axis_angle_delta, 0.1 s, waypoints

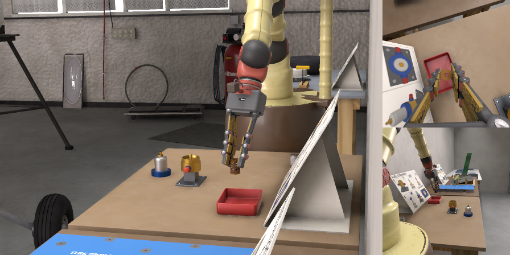R 797 322 123, 43 3 -90, 9 -100 1, 24. Camera 2122 1166 527, -79 -58 -20, -59 81 -3

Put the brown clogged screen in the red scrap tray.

position: 0.9 1.7 -2.4; rotation: 0.65 -0.12 0.75 0.7; gripper: 0.0
